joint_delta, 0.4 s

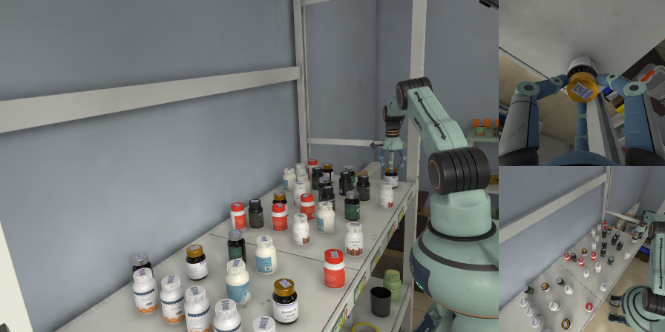R joints 92 56 60 7 65 13, -37 -656 90, 0 1 -100, -31 -95 -1, 47, tips 0 -31 147, 29 17 147, -27 15 146. Torso joints 291. Base. Camera 429 973 601, 11 -96 -27, -99 -9 -8

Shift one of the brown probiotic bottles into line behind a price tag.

R501490496499513501479t500521492i474485488m524486489
